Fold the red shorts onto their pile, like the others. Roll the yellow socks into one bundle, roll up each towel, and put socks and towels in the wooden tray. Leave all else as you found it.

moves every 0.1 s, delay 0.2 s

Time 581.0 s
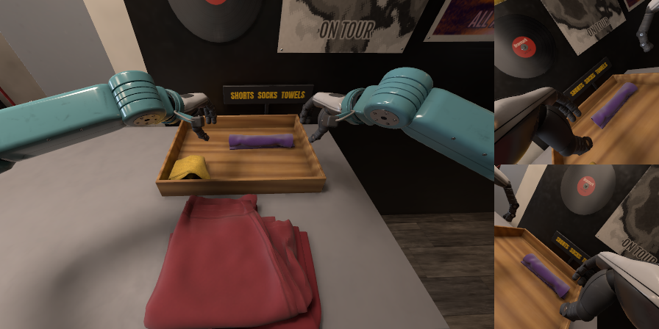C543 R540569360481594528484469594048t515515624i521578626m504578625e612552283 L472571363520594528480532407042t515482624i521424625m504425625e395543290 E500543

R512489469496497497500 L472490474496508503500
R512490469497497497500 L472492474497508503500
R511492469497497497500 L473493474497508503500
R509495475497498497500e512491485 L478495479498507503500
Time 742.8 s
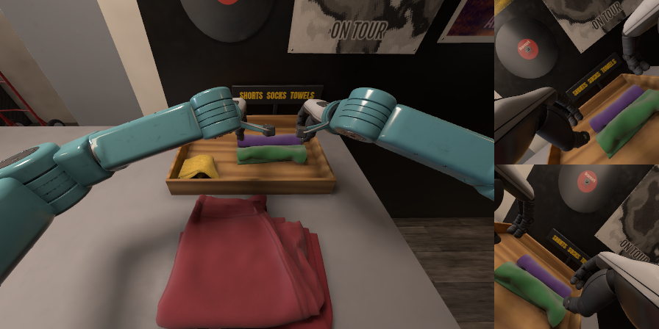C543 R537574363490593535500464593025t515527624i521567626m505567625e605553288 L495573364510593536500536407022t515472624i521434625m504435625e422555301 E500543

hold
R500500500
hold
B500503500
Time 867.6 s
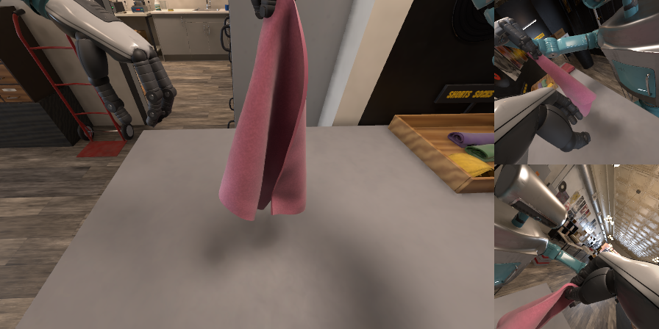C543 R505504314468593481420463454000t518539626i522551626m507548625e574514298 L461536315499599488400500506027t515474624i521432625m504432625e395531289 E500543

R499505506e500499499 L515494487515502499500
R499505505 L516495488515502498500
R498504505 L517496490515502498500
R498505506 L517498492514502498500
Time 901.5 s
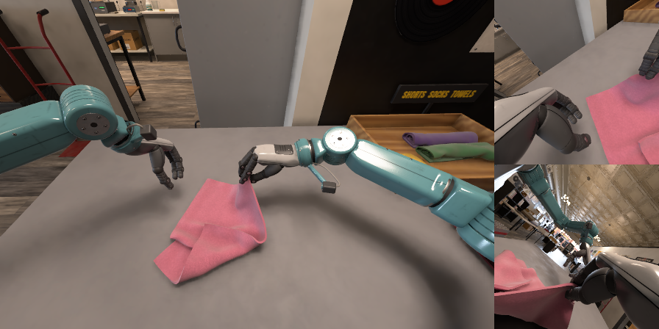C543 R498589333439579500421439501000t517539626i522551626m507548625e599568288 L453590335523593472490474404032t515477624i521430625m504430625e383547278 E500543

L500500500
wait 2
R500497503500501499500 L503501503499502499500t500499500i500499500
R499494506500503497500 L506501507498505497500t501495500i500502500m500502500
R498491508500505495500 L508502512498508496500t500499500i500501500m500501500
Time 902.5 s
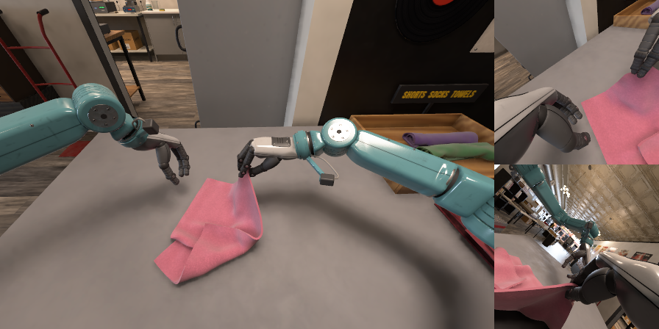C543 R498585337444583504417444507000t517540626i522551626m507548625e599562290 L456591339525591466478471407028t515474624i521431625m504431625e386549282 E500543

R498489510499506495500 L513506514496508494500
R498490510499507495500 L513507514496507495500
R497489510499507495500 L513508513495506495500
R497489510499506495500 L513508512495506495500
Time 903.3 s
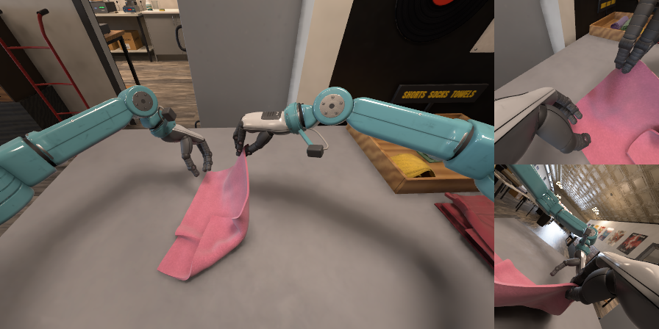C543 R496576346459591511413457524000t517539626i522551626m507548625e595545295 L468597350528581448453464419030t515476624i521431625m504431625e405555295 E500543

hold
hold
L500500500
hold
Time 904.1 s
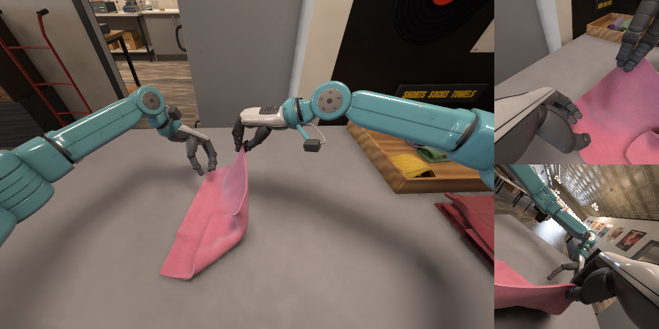C543 R496575347461591512413459526000t517539626i522551626m507548625e594543296 L470598352529578445451463421030t515476624i521431625m504431625e409555297 E500543

hold
hold
hold
L501500503500499499500
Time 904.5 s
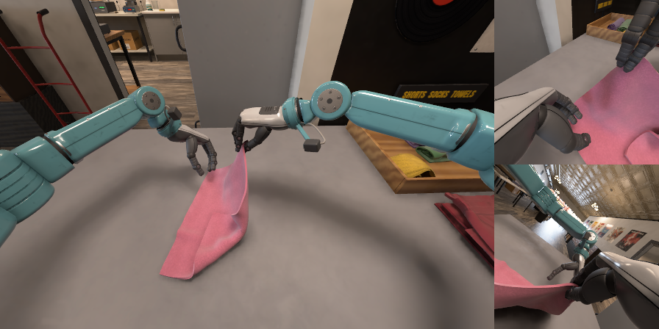C543 R496575347461591512413459526000t517539626i522551626m507548625e594543296 L470598352529578445451463421030t515476624i521431625m504431625e409555297 E500543

L501500506500499498500
L502501510499498497500
L502501513498497497500
L503502514498497497500
L503502513499497496500
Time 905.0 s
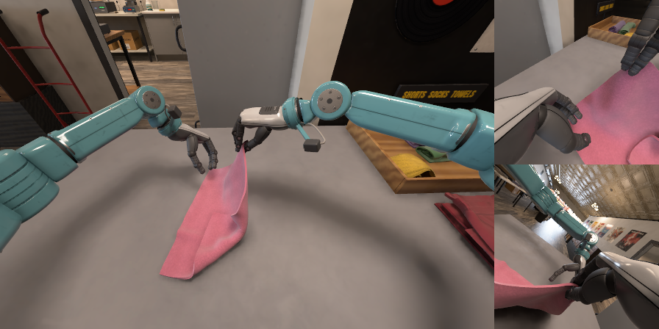C543 R496575347461591512413459526000t517539626i522551626m507548625e594543296 L470598355533577445451464421030t515476624i521431625m504431625e413556298 E500543

L503502513499496496500
L503503513498496496500
L505504513498496496500
L506505512498496496500
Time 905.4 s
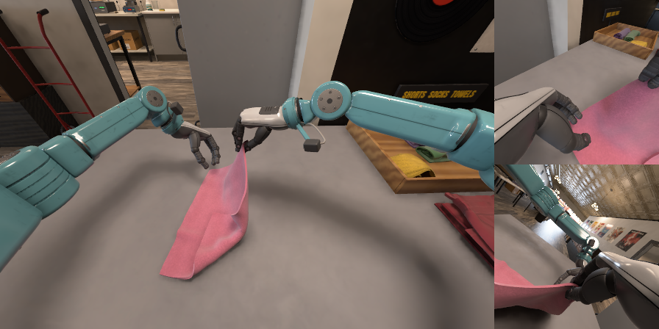C543 R496575347461591512413459526000t517539626i522551626m507548625e594542296 L472599361540573445453464419030t515476624i521431625m504431625e420556300 E500543

L506506511499497497500
L507507509499497497500
L509508505499498498500
L509509502
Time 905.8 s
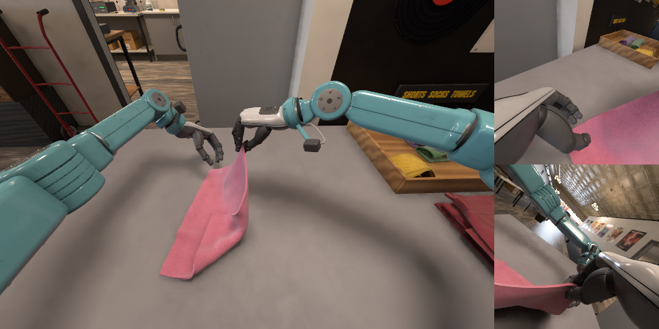C543 R496575347461591512413459526000t517539626i522551626m507548625e594542296 L475601366547569445455465418030t515476624i521431625m504431625e432555303 E500543

L508510499
L507510495
L506509492500499500500
L505509490
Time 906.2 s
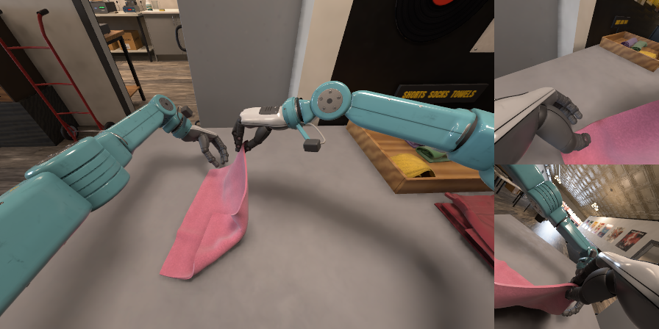C543 R496575347461591512413459526000t517539626i522551626m507548625e594542296 L478605366548568445456464418030t515476624i521431625m504431625e437555303 E500543

L504507491
L503504493
L501502497
L500501499
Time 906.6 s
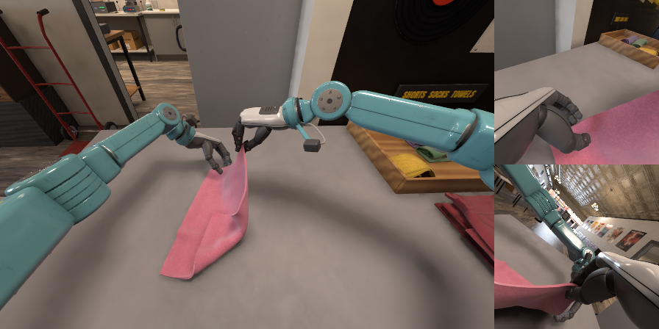C543 R496575347461591512413459526000t517539626i522551626m507548625e594543296 L480608363549568445457464417030t515476624i521431625m504431625e427561301 E500543

hold
hold
L500500500499501500500t500498500i500501500m500503500
L500500500497503500500t500496500i500503500m500505500
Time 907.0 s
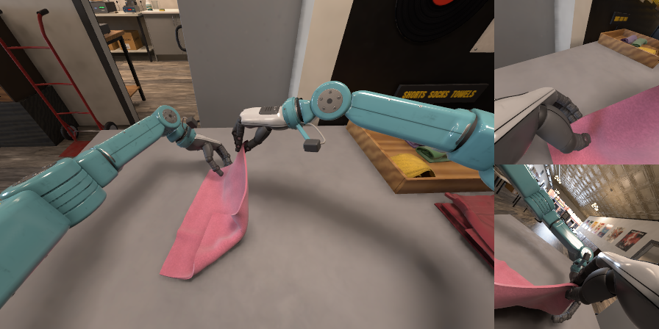C543 R496575347461591512413459526000t517539626i522551626m507548625e594543296 L481609362549568445457465417030t515476624i521431625m504431625e425562300 E500543

L501500500497503501500m500505500
L501500499497503501500t500496500i500503500m500505500
L500501499497503501500t500497500i500503500m500505500
L501500498497502500500t500497500i500503500m500505500e532487505
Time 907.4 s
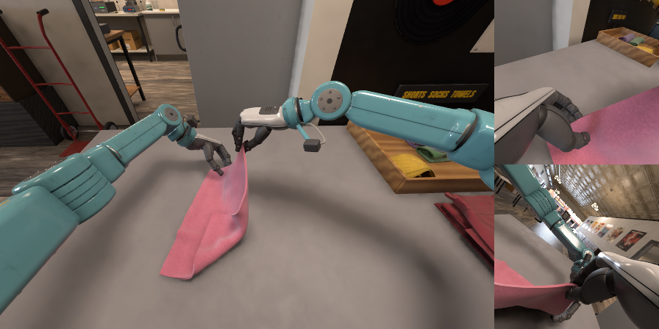C543 R496575347461591512413459526000t517539626i522551626m507548625e594543296 L481609362547566442454462420023t515473624i521433625m504435625e430560301 E500543

Lt500497500i500503500m500505500e521491503
Lt500497500i500503500m500505500
L500500500500501501500t500497500i500503500m500505500
L500500500t500497501i500503501m500505500
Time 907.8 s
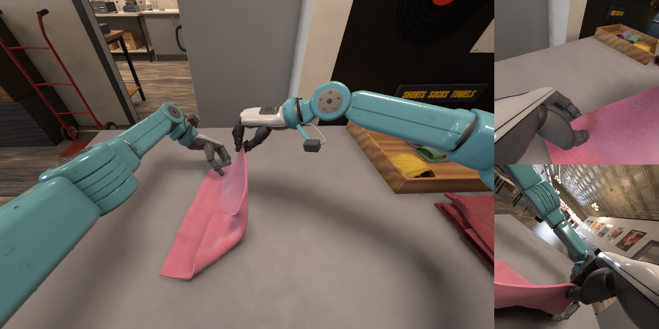C543 R496575348461591512413459526000t517539626i522551626m507548625e594543296 L481609361545564438452459422015t515469624i521437625m504441625e441556303 E500543

Lt500497501i500504501m500505500
Lt499496500i500505500m500505500
Lt499494500i500507500m500506500
Lt500493499i500507499
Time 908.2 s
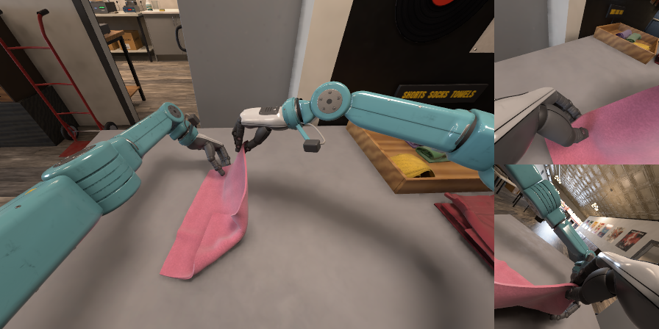C543 R496575348461591512413459526000t517539626i522551626m507548625e594543296 L481609361544565438452458423006t516465625i521441626m504448626e442556303 E500543

Lt500493499i500507499
Lt500496499i500508499
hold
Lt500492498i500504499m500504498
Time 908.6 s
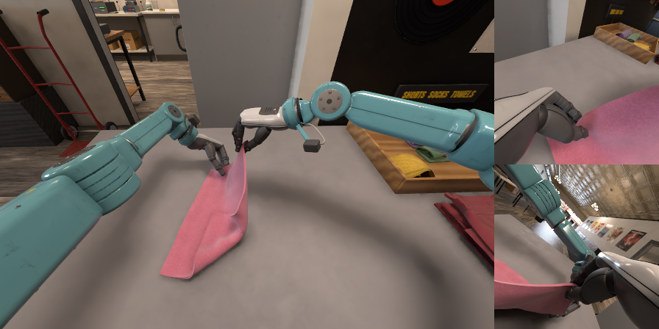C543 R496575348461591512413459526000t517539626i522551626m507548625e594543296 L481609361544565438452458423002t515465626i521446626m504450627e442556303 E500543

Lt501478493i499510496m500508496
Lt503467487i498517492m501512494
Lt504460482i497522489m502514492
hold
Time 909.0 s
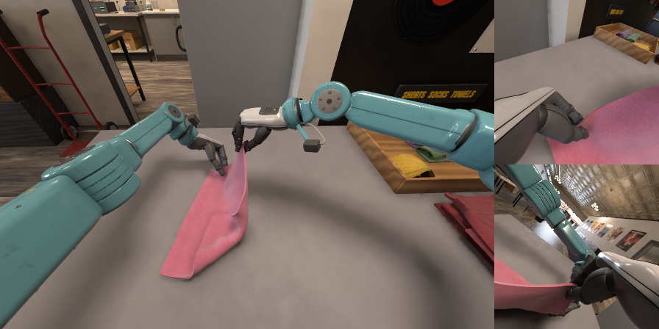C543 R496575348461591512413459526000t517539626i522551626m507548625e594543296 L481609361544565438452458423001t515466626i522449626m504451627e442556303 E500543

Li498523488
hold
hold
L499498502502498501500m503513492e472509499
L498496499503497501500e449514495
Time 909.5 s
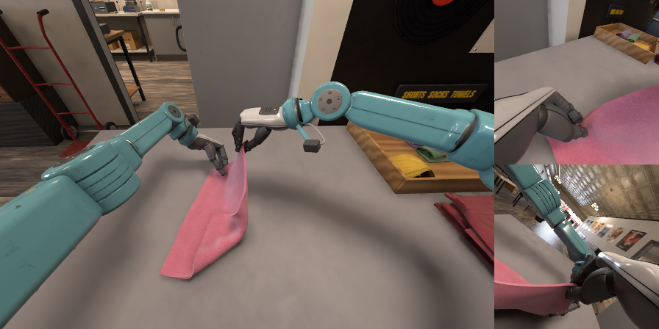C543 R496575348461591512413459526000t517539626i522551626m507548625e594543296 L481609361544565438452458423000t515463626i521448626m502452627e442556303 E500543

L497496496504496501500e453511493
L498495495504496502500e465506492
L499492496506495503500
L497491495508493503500
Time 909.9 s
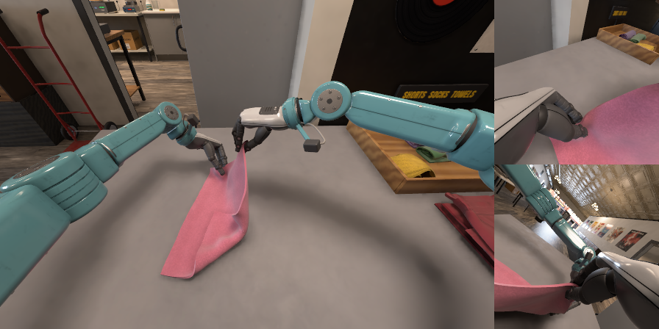C543 R496575347461591512413459526000t517539626i522551626m507548625e594543296 L480607360545569444457462418000t515463626i521447626m503451626e423560300 E500543

L496490495509492504500
L497490494508493504500
L500493496505496502500
hold
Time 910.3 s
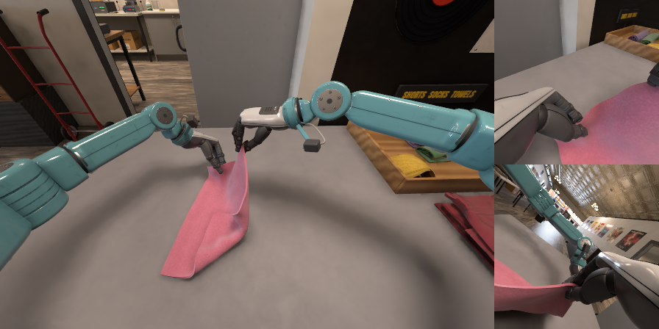C543 R496575347461591512413459526000t517539626i522551626m507548625e594543296 L479603359546578458468470410000t515463626i521447626m503451626e410559296 E500543

hold
hold
L500500500
hold
hold
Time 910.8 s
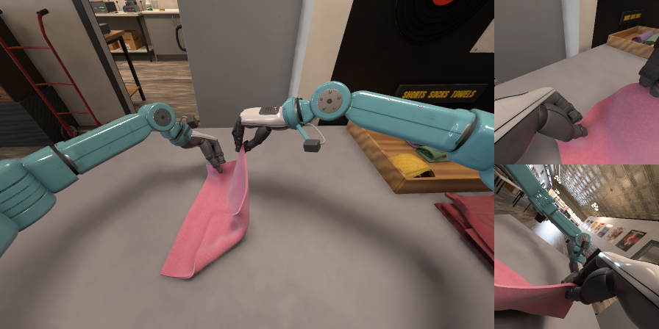C543 R496575347461591512413459526000t517539626i522551626m507548625e594543296 L479603358546579459469471409000t515463626i521447626m503451626e408559295 E500543

hold
hold
Lt505463482
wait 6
R506498500500499501500 L499493498502498502500
R514496499500498502500 L498485495504497504500
R521493498501497503500 L498476492506496506500
R525492496501496505500 L498470489507495508500
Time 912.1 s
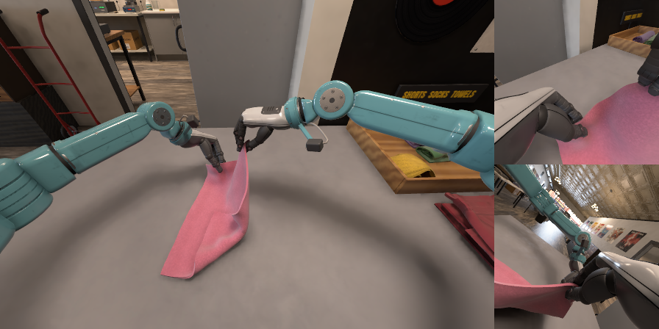C543 R498574347460591512413458526000t517539626i522551626m507548625e595543295 L479601358546580462472472408000t515463626i521447626m503451626e408558295 E500543

R526490495501495505500 L498468487507495509500e487474497
R523489494501494505500 L500468486506495509500
R519488493501494505500 L501469485505496509500
R517488491500495504500 L502470483504496508500
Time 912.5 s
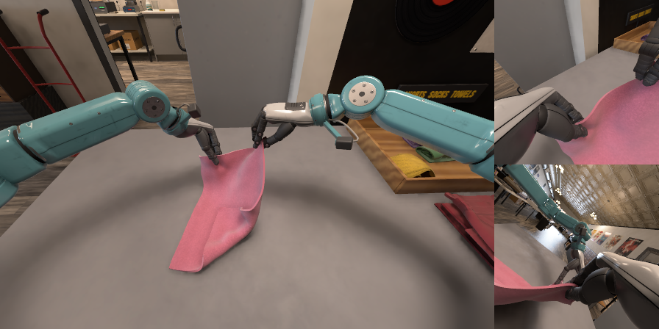C543 R508570346453588511414452519000t517540626i522551626m507548625e602548291 L478588353538589473481479404000t515463626i521447626m503451626e401550294 E500543

R514487489500495504500 L503471481503496508500
R512487487500495504500 L504472480503496509500
R511487485500495504500e510498492 L505473480503496509500
R510486484500494503500 L506473479502497507500
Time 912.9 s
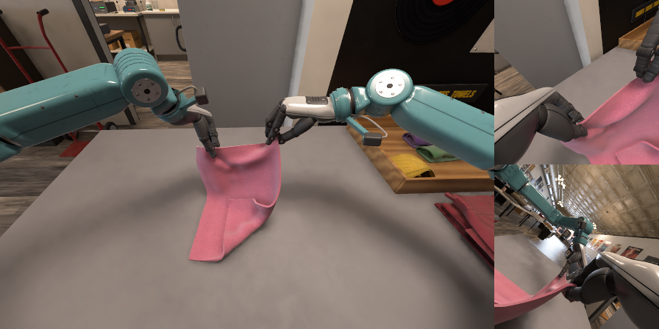C543 R514565341447584508417446512000t517540626i522551626m507548625e607550287 L478576346528594481490484402000t515463626i521448626m503452626e400540293 E500543

R510484483500495503500 L506474478501498506500
R509484483500495503500 L505475478500499506500e507477500
R509484482500495503500 L506475478500500505500
R508482482500495503500 L505475478500500504500
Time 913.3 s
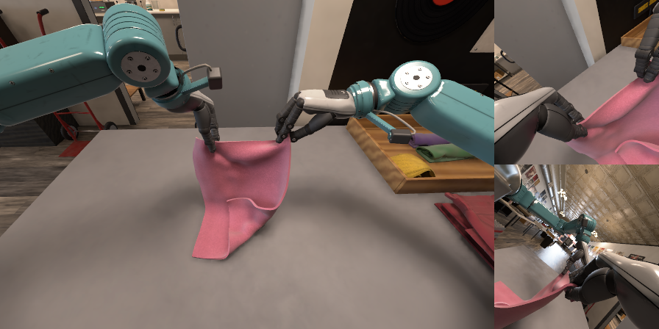C543 R518558334442581504419442506000t517540626i522551626m507548625e612550283 L481564337519597486496486401000t514462626i521448626m503452626e403531294 E500543

R508482481500495503500 L505476478499500503500
R508481480500496503500 L505476478498500503500
R507481479499496502500 L505476477498501503500
R507481478499496502500 L505476476499501503500
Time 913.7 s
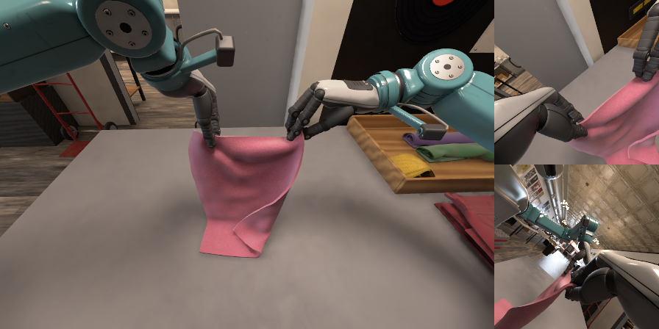C543 R522550326438579500421438499000t517540626i522551626m507548625e615549279 L483554327513598485497486401000t514463626i521448626m503452626e406523294 E500543

R506480478500496501500 L504477475499500503500
R506480477500496501500e508491491 L504478475498500502500
R505481476500496501500e508490490 L503478475497500501500e505478491
R504481475500497500500 L503479474497501501500e503472487
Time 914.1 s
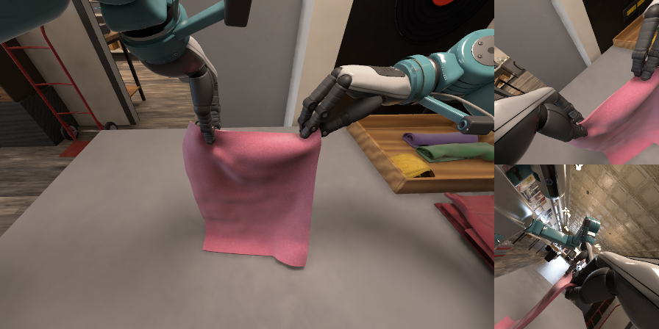C543 R524541314436577495423436494000t517540626i522551626m507548625e619546275 L485542315509598483497484401000t514463626i521448626m503452626e410513293 E500543

R504481474500497500500 L503480473498501501500e505475488
R504481473500497500500 L502480473497500501500e503477487
R504482473499497500500e505498493 L502481473496500501500e503476485
R503482473499497500500e504500494 L502482474496501501500e503480487
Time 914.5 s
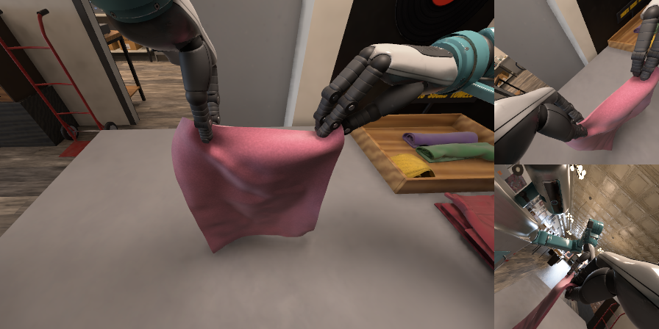C543 R526533303436577493424436491000t517540626i522551626m507548625e623543270 L487533304508598480497480402000t514463626i521448626m503451626e412502287 E500543

R503486478 L501486478
R502490484500499500500 L500490484498500500500
R501495492 L500495492
R501498498
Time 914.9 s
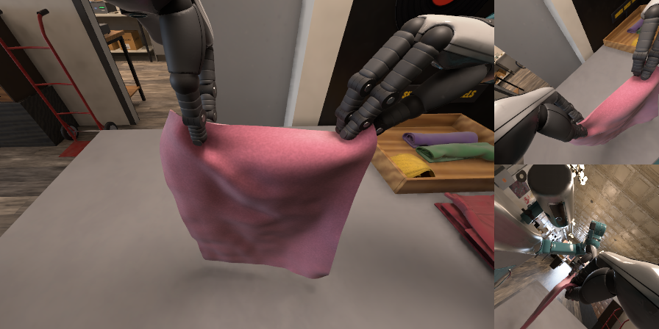C543 R527527294436577491424436489000t517540626i522551626m507548625e624542268 L487528295507597477496477403000t514463626i521448626m503451626e413497284 E500543

hold
L499500500
hold
hold
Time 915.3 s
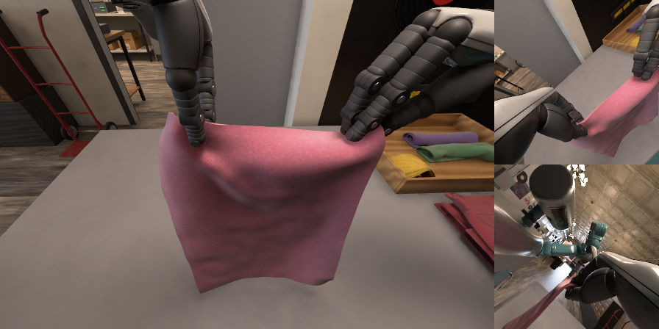C543 R527526292436577490424436489000t517540626i522551626m507548625e625542267 L488527293507597476497476403000t514463626i521448626m503451626e413496283 E500543

hold
hold
hold
hold
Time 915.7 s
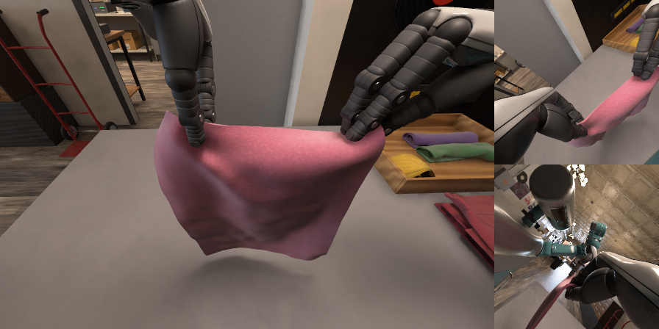C543 R527526292436576490424436489000t517540626i522551626m507548625e625542267 L488527293507597476497476403000t514463626i521448626m503451626e413496283 E500543

hold
hold
hold
hold
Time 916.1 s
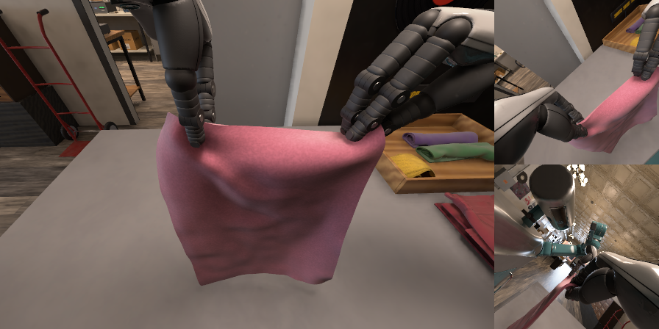C543 R527526292436576490424436489000t517540626i522551626m507548625e625542267 L488527293507597476497476403000t514463626i521448626m503451626e413496283 E500543

hold
hold
hold
hold
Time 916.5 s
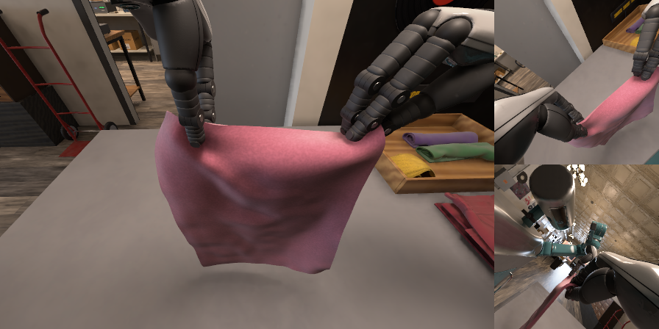C543 R527526292436576490424436489000t517540626i522551626m507548625e625542267 L488527293507597476497476403000t514463626i521448626m503451626e413496283 E500543

hold
hold
hold
hold
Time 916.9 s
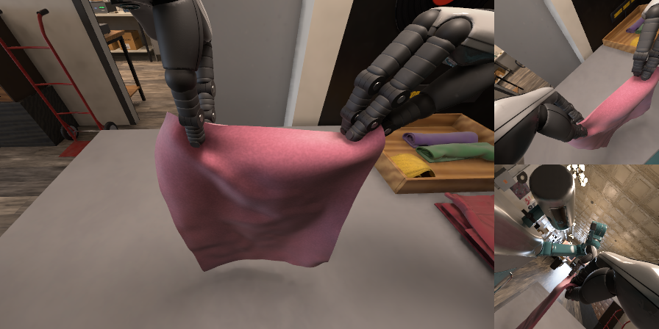C543 R527526292436576490424436489000t517540626i522551626m507548625e625542267 L488527293507597476497476403000t514463626i521448626m503451626e413496283 E500543

hold
hold
hold
hold
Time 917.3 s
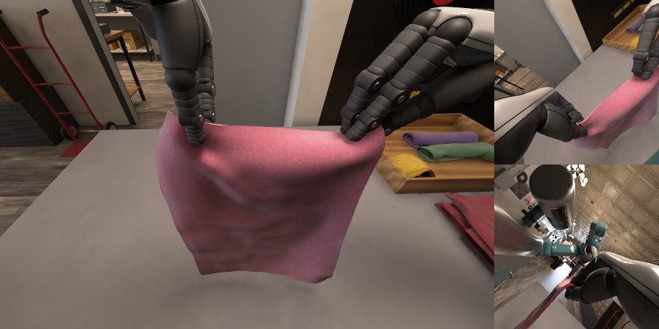C543 R527526292436576490424436489000t517540626i522551626m507548625e625542267 L488527293507597476497476403000t514463626i521448626m503451626e413496283 E500543

hold
hold
hold
hold
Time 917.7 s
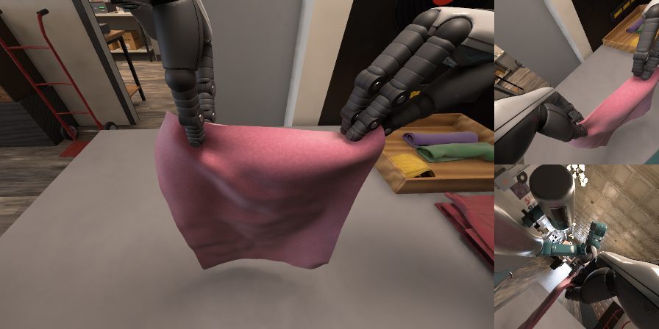C543 R527526292436576490424436489000t517540626i522551626m507548625e625542267 L488527293507597476497476403000t514463626i521448626m503451626e413496283 E500543

hold
hold
hold
hold
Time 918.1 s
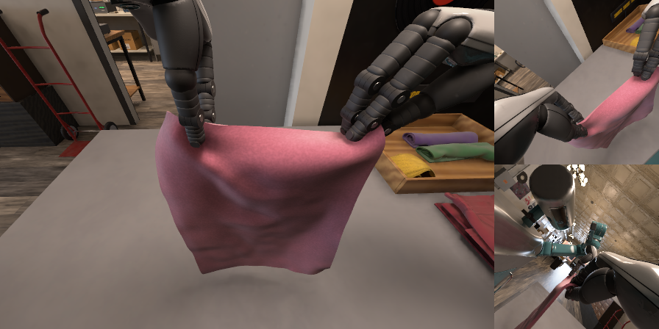C543 R527526292436576490424436489000t517540626i522551626m507548625e625542267 L488527293507597476497476403000t514463626i521448626m503451626e413496283 E500543

hold
hold
hold
hold
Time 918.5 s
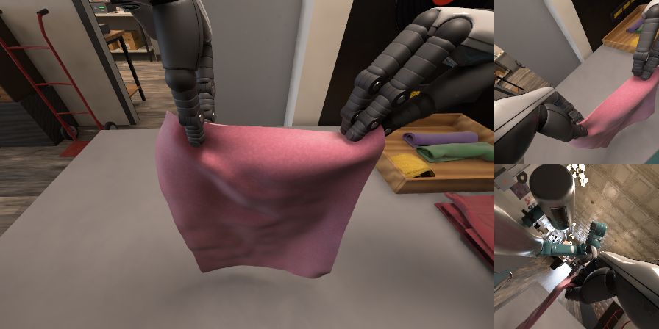C543 R527526292436576490424436489000t517540626i522551626m507548625e625542267 L488527293507597476497476403000t514463626i521448626m503451626e413496283 E500543

hold
hold
hold
hold
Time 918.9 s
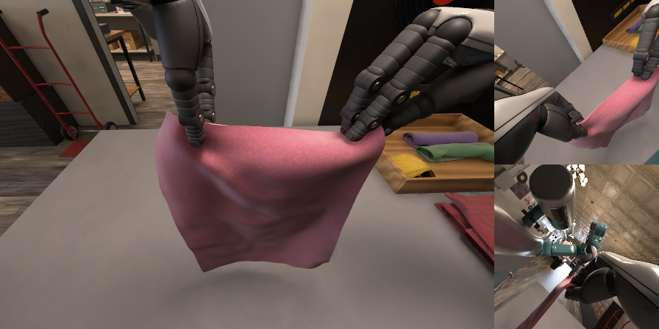C543 R527526292436576490424436489000t517540626i522551626m507548625e625542267 L488527293507597476497476403000t514463626i521448626m503451626e413496283 E500543

hold
hold
hold
hold
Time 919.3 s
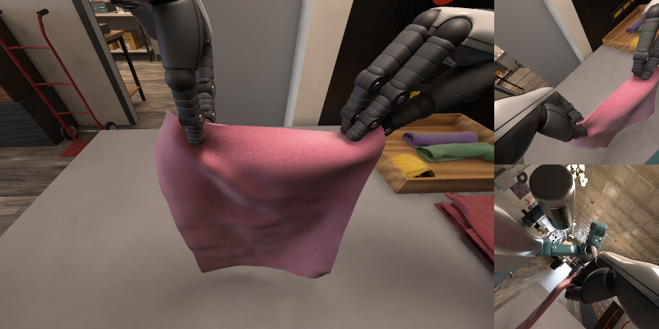C543 R527526292436576490424436489000t517540626i522551626m507548625e625542267 L488527293507597476497476403000t514463626i521448626m503451626e413496283 E500543

hold
hold
hold
hold
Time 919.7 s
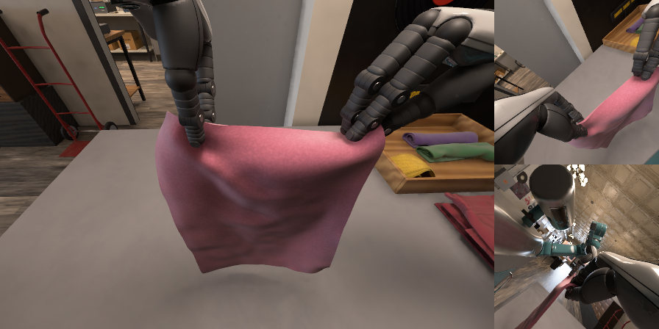C543 R527526292436576490424436489000t517540626i522551626m507548625e625542267 L488527293507597476497476403000t514463626i521448626m503451626e413496283 E500543

hold
hold
hold
hold
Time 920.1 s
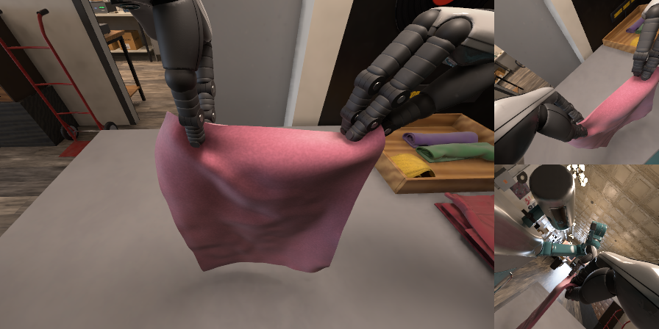C543 R527526292436576490424436489000t517540626i522551626m507548625e625542267 L488527293507597476497476403000t514463626i521448626m503451626e413496283 E500543

hold
hold
hold
hold
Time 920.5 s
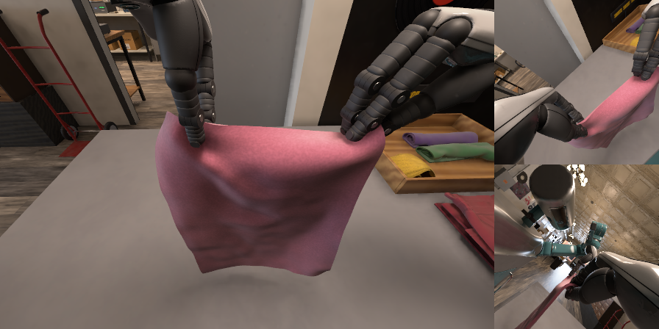C543 R527526292436576490424436489000t517540626i522551626m507548625e625542267 L488527293507597476497476403000t514463626i521448626m503451626e413496283 E500543

hold
hold
hold
hold
